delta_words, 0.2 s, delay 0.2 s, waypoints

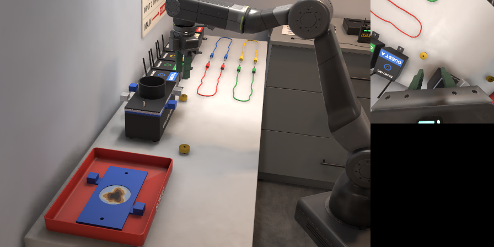R 16 513 1267, 0 100 0, 44 -1 -90, 44. Base. Camera 1483, 2 48 88, 100 -5 0

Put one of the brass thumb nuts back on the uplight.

R right 5 down 63 away 38 ccw 30 B500500500
